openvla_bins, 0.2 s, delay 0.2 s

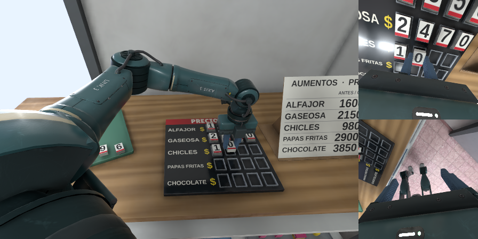R 335 104 235, 0 76 64, 76 42 -49, 110. L 180 87 605, 1 76 64, 100 -4 3, 27. Base. Head 40 40. Camera 505, 0 -77 -64

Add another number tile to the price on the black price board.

128 128 128 128 128 128 255 128 131 131 128 128 128 0 128 128 128 128 128
